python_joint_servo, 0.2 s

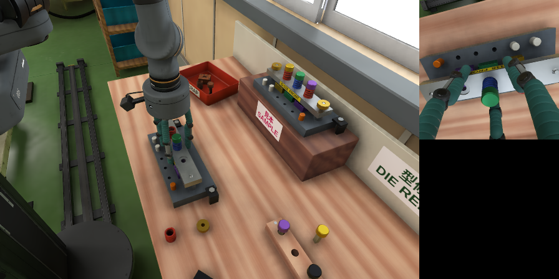R joints -26 61 46 128 -4 7 -64, 440 -95 74, 0 0 -100, -50 87 0, 63. Torso joints 865. Base. Camera 336 -571 580, 28 65 -70, 92 -39 1
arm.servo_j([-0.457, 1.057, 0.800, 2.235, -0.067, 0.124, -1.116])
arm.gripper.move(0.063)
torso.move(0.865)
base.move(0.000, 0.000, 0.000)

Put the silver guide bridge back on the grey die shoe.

arm.servo_j([-0.458, 1.060, 0.802, 2.243, -0.047, 0.108, -1.128])
arm.gripper.move(0.050)
